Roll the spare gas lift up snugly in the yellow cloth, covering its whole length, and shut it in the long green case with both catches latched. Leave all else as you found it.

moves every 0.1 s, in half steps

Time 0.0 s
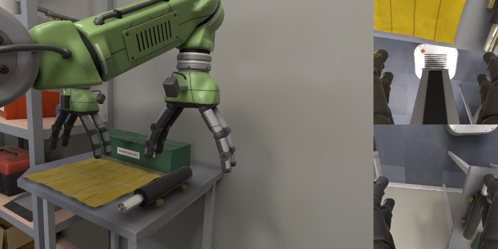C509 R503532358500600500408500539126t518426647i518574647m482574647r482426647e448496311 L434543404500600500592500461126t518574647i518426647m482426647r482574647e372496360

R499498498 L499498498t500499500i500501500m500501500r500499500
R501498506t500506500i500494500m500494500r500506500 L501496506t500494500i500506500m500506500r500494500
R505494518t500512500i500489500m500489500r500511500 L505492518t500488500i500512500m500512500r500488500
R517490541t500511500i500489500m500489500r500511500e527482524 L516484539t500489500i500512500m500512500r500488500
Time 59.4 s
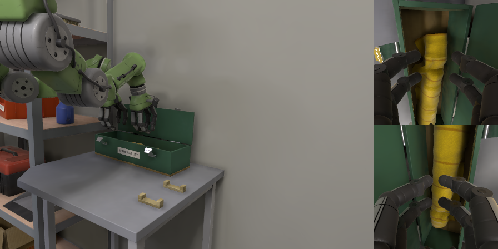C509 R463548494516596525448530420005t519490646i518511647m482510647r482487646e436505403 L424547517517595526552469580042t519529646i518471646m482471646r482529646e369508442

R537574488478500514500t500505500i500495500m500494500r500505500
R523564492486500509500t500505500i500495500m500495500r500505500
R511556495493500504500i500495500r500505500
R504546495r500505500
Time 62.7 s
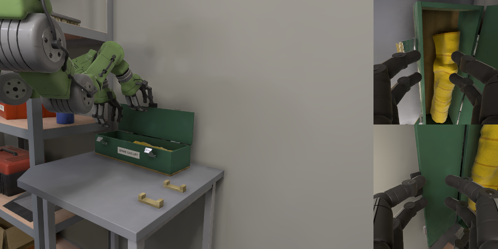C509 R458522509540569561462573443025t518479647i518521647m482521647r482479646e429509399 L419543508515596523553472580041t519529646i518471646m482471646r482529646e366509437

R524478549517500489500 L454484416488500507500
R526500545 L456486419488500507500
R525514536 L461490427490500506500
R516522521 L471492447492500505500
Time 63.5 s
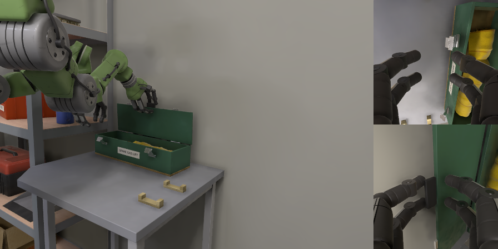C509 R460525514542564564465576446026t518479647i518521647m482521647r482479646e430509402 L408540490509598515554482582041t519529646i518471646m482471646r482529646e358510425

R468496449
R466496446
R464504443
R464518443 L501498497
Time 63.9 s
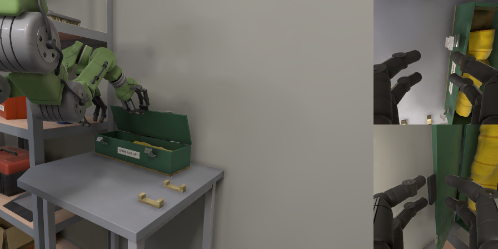C509 R453526503542564564465577446026t518479647i518521647m482521647r482479646e427513392 L408540490509598515554483582041t519529646i518471646m482471646r482529646e358510426

R467532448
R470544453
R474550459
R478556465
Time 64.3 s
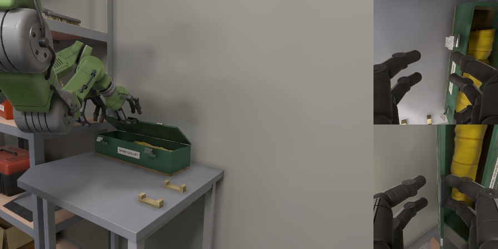C509 R447535494542564564465577446026t518479647i518521647m482521647r482479646e426518382 L408540490509598515554483582041t519529646i518471646m482471646r482529646e358509426

R481560470
R484560475
R488558481
R493554485
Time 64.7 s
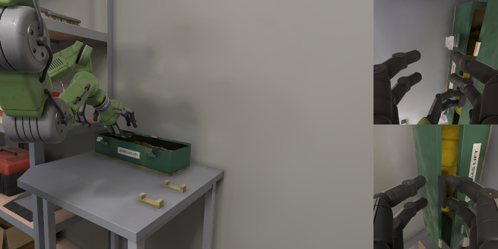C509 R444548489542565564465576446026t518479647i518521647m482521647r482479646e425521374 L408540490509598515554483582041t519529646i518471646m482471646r482529646e358509426

R496548490
R497538495i500499500m500499500 L502500503505500497500
R497530495 L505500508510500494500
R494520490 L512500516517500489500
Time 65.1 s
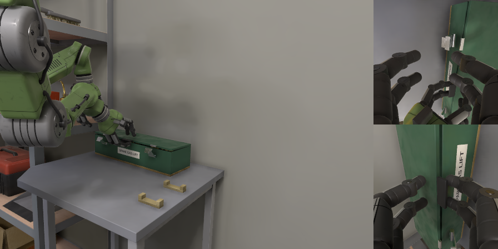C509 R443556488542564564465576446026t518479647i518521647m482521647r482479646e425523372 L409540491512597519553477581041t519529646i518471646m482471646r482529646e358511425

R489512479 L518500522522500486500
R485498465497500502500 L520500525524500482500
R487484454490500506500 L519500526524500482500
R512460455476500515500 L519500526525500484500
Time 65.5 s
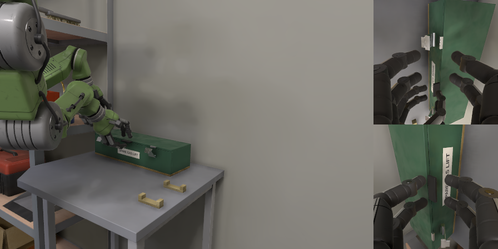C509 R441555482541567562463574444025t518479647i518520647m482520647r482479646e425523367 L413540497522592533550461577041t519529646i518471646m482471646r482529646e355516422

R539442461468500520500 L520502525527500483500
R571442474 L522502527527500483500
R593454486498500501500 L520502528525500484500
R602468492512500493500 L520502528525500484500
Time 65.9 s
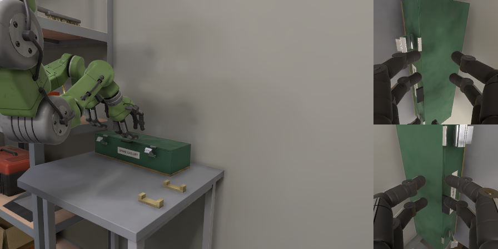C509 R456545477535577554458564436025t518479647i518520647m482520647r482479646e428521370 L418541504533580550544440567041t519529646i518471646m482471646r482529646e352520418

R596472494517502489500 L519502523524500482500
R572480495514502489500 L515500516521500484500
R546486497509500492500 L510500512515500490500
R521494499 L504498507508500495500
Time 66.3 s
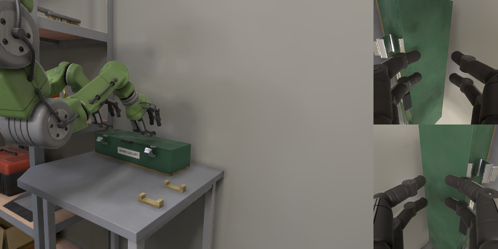C509 R470541476539570560462572442025t518479647i518520647m482520647r482479646e430521367 L422541508539570560538428559041t519529646i518471646m482471646r482529646e350522415

R506498498503502498500
hold
hold
R499498498
hold
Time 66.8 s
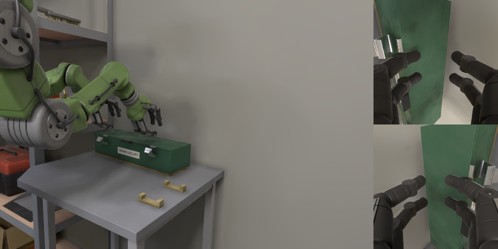C509 R470541476540569561462573443025t518479647i518520647m482520647r482479646e430522367 L422541508540569560538428558041t519529646i518471646m482471646r482529646e350522415

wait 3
Lt500504501i500496501m500496501r500504501
Lt500523502i500477502m500478502r500522502
Lt500548496i500451496m500452496r500549496
Lt500560484i500439485m500438484r500561485
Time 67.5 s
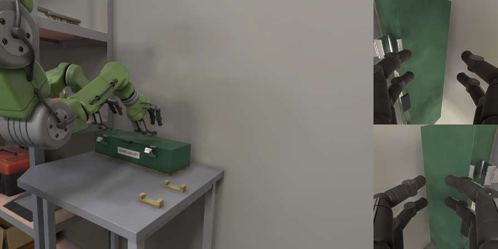C509 R470541476540569560462572443025t518479647i518520647m482520647r482479646e430522367 L422541508540569560538428558088t519553648i518449649m482450649r482551649e350522415

Lt500547480i500449480m500449481r500551480
Lm500470484
Lt500510492
hold
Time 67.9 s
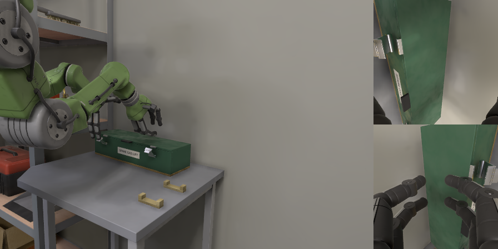C509 R470541476540569560462572443025t518479647i518520647m482520647r482479646e430522367 L422541508540569560538428558126t519595634i518399630m482399630r482601630e350522415

hold
Li500499499r500501499
Rt500490502i500511502m500511502r500490502
Rt500463503i500537503m500537503r500463503
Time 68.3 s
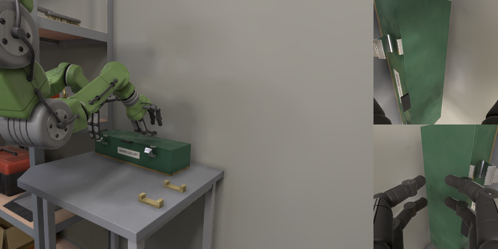C509 R470541476540569560462572443029t518477647i518522647m482522647r482478647e430522367 L422541508540569560538428558126t519601627i518398629m482398629r482602629e350522415

Rt500439493i500564492m500560493r500441494
Rt500439483i500566481m500567481r500433481
Rt500456478i500548478m500549478r500451478
Rr500473484
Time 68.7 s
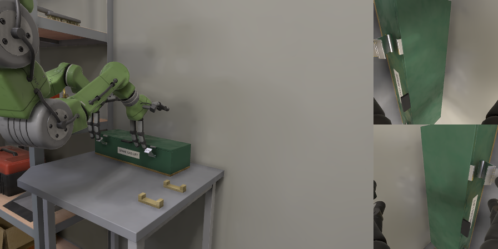C509 R470541476540569560462572443126t518408635i518593636m482593636r482408636e430522367 L422541508540569560538428558126t519601627i518398629m482398629r482602629e350522415

hold
Rt500493494
Rt500499498
R499504498t500504503i500495503m500495503r500505503 L498504497t500496503i500505503m500504502r500495503
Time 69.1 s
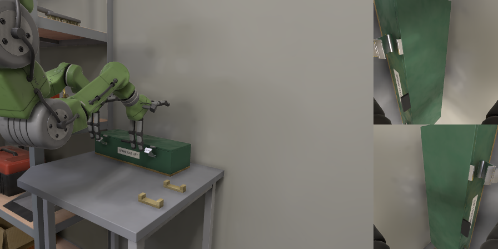C509 R470541476540569560462572443126t518399627i518601629m482600630r482399629e430522367 L422541508540569560538428558126t519601627i518398629m482398629r482602629e350522415

R498518497t500505504i500494504m500494504r500506504 L498518497502500499500t500495504i500506504m500505503r500494504
R495534496502500499500t500504503m500495503r500506503 L495534496503502498500t500495504i500506503r500494503
R494550494505500497500i500499501m500499501r500501501 L494550494505502497500t500499500i500502501m500501500r500498501
R495554496505500497500t500505503i500495503m500495503r500505503 L496554498t500495503i500508505m500508505r500492505
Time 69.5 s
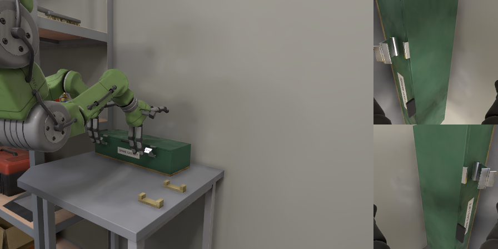C509 R470546476540568561462573443126t518403631i518596633m482595633r482405633e429523364 L421546508541568561537427557126t519596631i518405633m482403632r482595633e347524412

R502544503t500501501i500500499m500499500r500501501 L503544505t500499502i500499500m500503501r500500501
R507524512t500503502i500496503m500496503r500506504 L507524512502500499500t500497502i500506504m500505504r500493504
R509502514t500499500i500501499m500502499r500498499 L509502514t500501500i500497498m500498499r500503498
R506486510 L506486510
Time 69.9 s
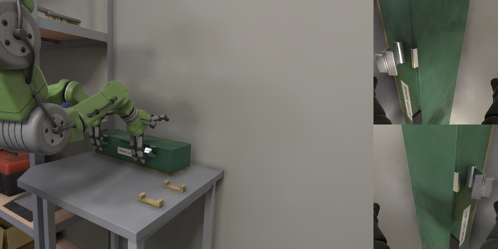C509 R471553478541567562463574444126t518406633i518593635m482592635r482408636e429524364 L423553510541567562537425556126t519593633i518409636m482407635r482590636e348524413

R504474507t500499500m500502498r500497498 L504474507498500501500r500504497
R506472506495500503500 L504472507495500503500
R510478512486500509500 L509478514486500509500
R514490522476500515500 L514490522477500517500
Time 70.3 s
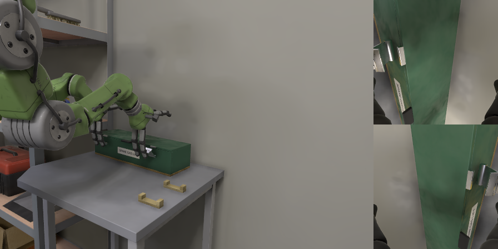C509 R472549480539570559461571441126t518405633i518594633m482594634r482405634e431522370 L424549512540570559539429559126t519594633i518405633m482405634r482594634e351523417

R515508524465500522500 L515508524466500524500
R514522522459500528500 L516522521459500528500i500501501
R512530519455500531500 L513528518455500531500i500502501
R510532512454500532500 L510530512454500532500
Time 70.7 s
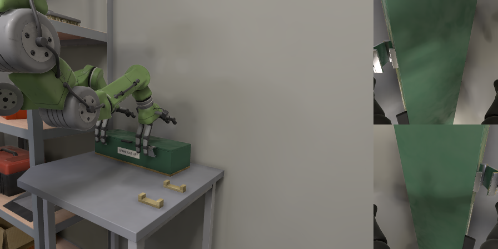C509 R475554484524590537450544425126t518405633i518595633m482594634r482405634e437514389 L427554516524590537550456575126t519595633i518404632m482405634r482594634e365516434

R508532509454500529500 L506532510454500529500
R505532508458500527500 L504532507458500527500i500502501
R503526505467500523500 L502528503465500522500
R500518500476500518500t500503502m500498501r500503501 L501518502476500518500t500497502i500501500m500503501r500498501
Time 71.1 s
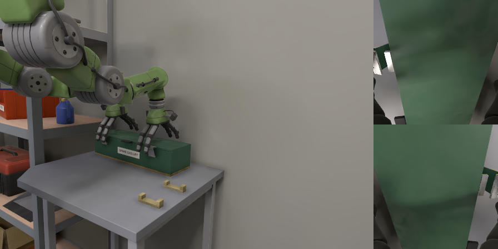C509 R476561486506599508445510417126t518405633i518595633m482594634r482405634e446502407 L427561517506600508555490583126t519595633i518406633m482405634r482594634e377503451

R497508495486500509500t500505503i500496503m500495503r500503502 L500508496i500504503m500502501r500496503
R496498493t500509505i500488507m500488507r500509506 L497498492497500502500t500492505i500513507m500510506r500487507
R496494493500500500500t500516508i500475512m500477511r500521511 L495496492498500501500t500484508i500527512m500523511r500474511
R498494497t500515507i500474511m500476510r500523510 L497494495t500484507i500527512m500524511r500474510
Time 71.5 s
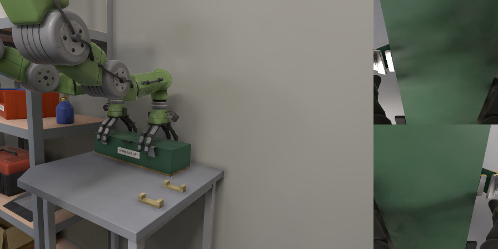C509 R475561485502600502445503417126t518414638i518587637m482582640r482413638e447499410 L427561517501600502555498583126t519586638i518414638m482416640r482585639e379500454

R500496500498500501500t500522508i500465512m500466509r500534511 L500496500t500480507i500536511m500533510r500463510
R503496501t500515505i500472509m500478505r500526508 L502496503498500501500t500482506i500537510m500528506r500464509
R504496502498500501500t500509503i500478508m500493502r500517506 L502494503t500487504i500533510m500517503r500471508
R504494502t500509503i500475509m500491502r500517506 L502494503t500496502i500522508m500502501r500484506
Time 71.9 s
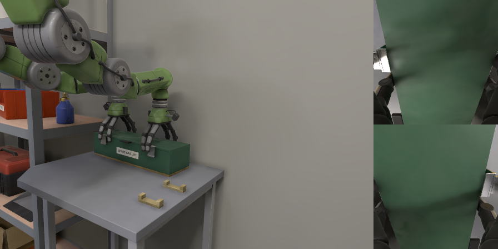C509 R476561485501600501444501417126t518422641i518583640m482564647r482421642e448497412 L427560517500600501555499584126t519578641i518417639m482436647r482578642e380499455

Rm500490502 Lt500500501i500515507m500495499r500490504
Rt500516504i500466509m500480502r500526507 Lt500496501i500524508m500502500r500484505
Rt500518505i500463509m500477502r500529507 Lt500494502i500523509m500505501r500482506
Rt500519505i500462509m500475502r500531507 L499496498t500488504i500535510m500515503r500473507
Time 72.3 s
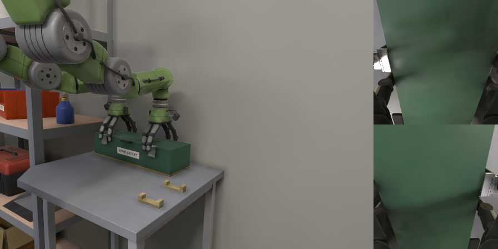C509 R476561486501600501444501417126t518422641i518582640m482563647r482421642e448497412 L428560518500600501555499584126t519579641i518417640m482436647r482579642e380498455

Lt500483505i500542510m500522503r500466508
Rm500475502 Li500543510r500465508
L499496498m500521502
Li500539509m500520502r500466507
Rt500515505i500470509m500481503r500524507 Lt500490503i500529509m500510502r500476507
R499496498t500509503i500479508m500490502r500515505 Lt500495501i500522507m500502500r500484505
Rt500504502i500485506m500498501r500507503 Lt500499500i500516506m500495499r500490504
Rt500509503i500478508m500489502r500514505 Lt500501499i500512505m500491497r500495502
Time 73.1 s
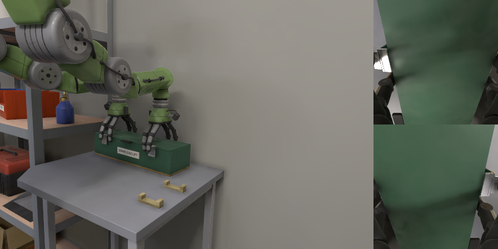C509 R476560486501600501444501417126t518421641i518583640m482563647r482421642e448497412 L428560518500600501555499584126t518579641i518417640m482436647r482579642e380498455

R501496497t500508503i500482507m500489502r500513505 Lt500501500i500508504m500495499r500497502
R501494497t500503501i500496502m500497500r500504501 Lt500499500i500502501m500502500r500498500
Rt500499500i500501500m500501500r500500499 L499494498t500499501i500499500m500505502r500499501
Rt500499500i500501499m500502500r500499499 Lt500500501i500499499m500503502r500500501
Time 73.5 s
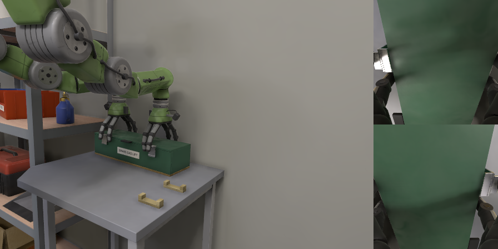C509 R476560486501600501444501417126t518420641i518584639m482564647r482420641e448497412 L428560518500600501555499584126t518581640i518415639m482433647r482581641e380498455

R499490498t500498500i500501499m500502500r500498499 L498490497t500502501i500499499m500500501r500501501
R498484497t500498500i500502498m500502500r500497498 L500484496t500503500i500498499m500498500r500502500
R498474497t500494497i500509496m500509499r500491496 L500476496t500506497i500491495m500491498r500505498
R500462496t500491494i500516491m500520492r500484492 L498464497t500507496i500485492m500482492r500508495
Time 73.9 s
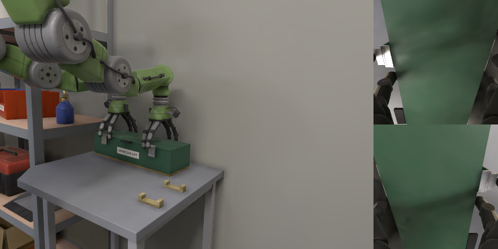C509 R476557486501600501445502417126t518416640i518588637m482569647r482416639e448496412 L428557518501600501555499584126t518584640i518412637m482431647r482583641e380497455

R497448492t500494496i500512493m500519491r500487493 L496450493i500487492m500482491
R493436478502500499500t500498499i500505497r500494496 L489438483502500499500t500502499i500492495m500487493r500503498
R487436456505500497500t500501501i500499500r500500499 L479436466505500497500
R478452428510500494500i500497502r500502501 L459450443510500494500t500499501i500500499m500497498
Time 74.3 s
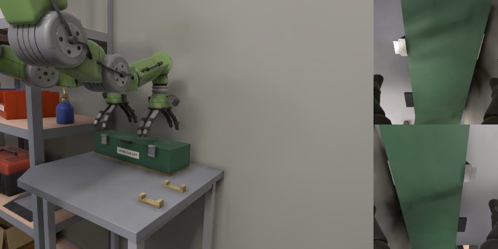C509 R475546482502600503444504417126t518411637i518599631m482587639r482404633e447496408 L426546515502600503555496584126t518589637i518398629m482413639r482589637e378497452

R472470407514500491500t500501501i500495502r500503502 L446466423514500491500i500503502
R468480397514498489500t500501501i500495503r500504503 L440480413515500490500i500504502r500499500
R469484399512500490500i500495503r500505503 L442484416514500491500t500499500i500504502
R473490408511500491500i500496502r500505503 L446490425512500493500i500504502
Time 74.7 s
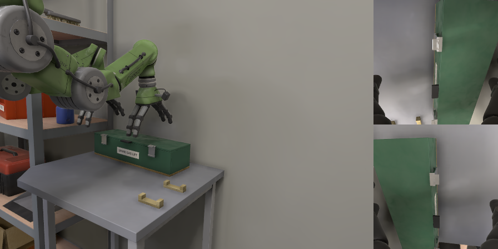C509 R469540463509599514445517418126t518412638i518593634m482588638r482409635e439506387 L415540499509599514554483582126t518588638i518404632m482412638r482588638e365507434

R479494421510500494500i500496503 L455492436510502494500i500504502
R485496446507500496500i500496503 L468496454507502496500i500504502
R490498466502500496500r500501501 L480498472503500498500i500504503
R495500484 Li500504503
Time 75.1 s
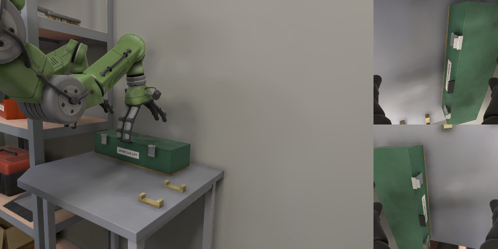C509 R466539452513597520446524419126t518412638i518589637m482588638r482411637e434511373 L408538490513597520554476581126t518588638i518408634m482412638r482588638e356511423

R498502494500500500500 L498500497i500504503
L499500498500500500500
hold
hold
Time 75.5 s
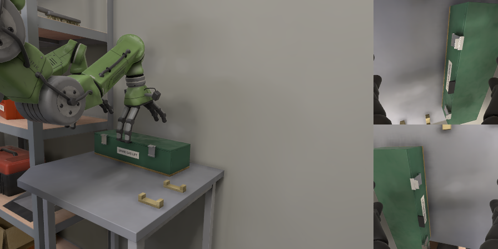C509 R466539451513597520446524419126t518412638i518588638m482588638r482412638e433511372 L407539489513597520554476581126t518588638i518412638m482412638r482588638e355512422

hold
hold
hold
hold
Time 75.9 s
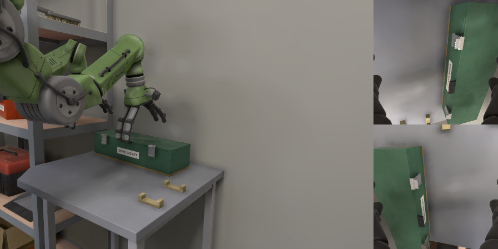C509 R466539450513597520446524419126t518412638i518588638m482588638r482412638e433511372 L407539489513597520554476581126t518588638i518412638m482412638r482588638e355512422

hold
R499498498
hold
hold
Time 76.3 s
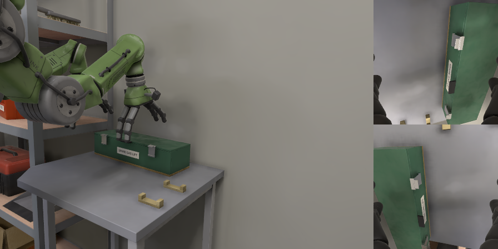C509 R466539451513597520446524419126t518412638i518588638m482588638r482412638e433511372 L407539489513597520554476581126t518588638i518412638m482412638r482588638e355512422

hold
hold
hold
hold
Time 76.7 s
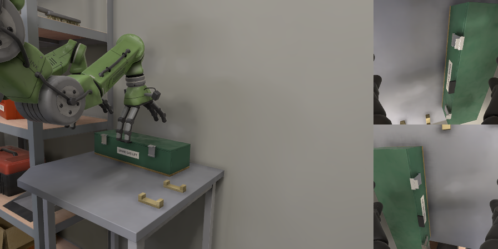C509 R466539450513597520446524419126t518412638i518588638m482588638r482412638e433511372 L407539489513597520554476581126t518588638i518412638m482412638r482588638e355512422

done
